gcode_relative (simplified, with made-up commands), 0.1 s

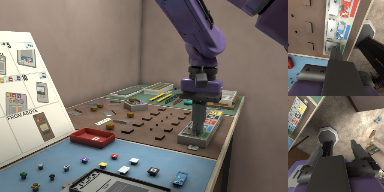R 338 -257 308, 0 0 -100, 0 -100 0, 94. L 384 142 42, 0 0 -100, -83 -56 0, 0. Base. Camera -70 591 252, 83 -52 -21, -52 -85 3

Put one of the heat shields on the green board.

T2 G91 G1 X0.0 Y0.0 Z0.0 A0.0 B0.0 C0.0 S15.2
